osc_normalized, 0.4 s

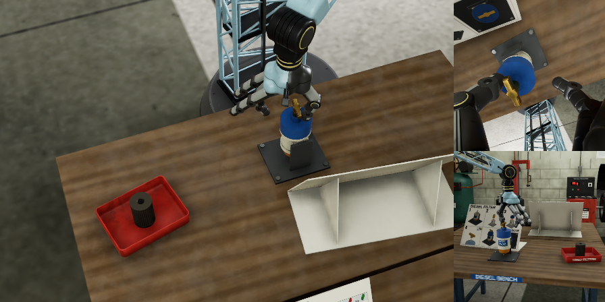R 639 -402 209, -2 -1 -100, -64 -76 2, 77, tips 0 -51 176, 30 125 157, 0 48 178, -30 124 157. Camera 1598 -1083 1571, -54 29 -79, 50 86 -3

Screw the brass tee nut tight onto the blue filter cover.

[0.014, 0.045, 0.158, -0.033, -0.033, -0.007, -0.31, 0.000, -0.132, 0.005, 0.000, 0.000, 0.000, 0.000, 0.086, 0.001, 0.000, 0.000, 0.000]
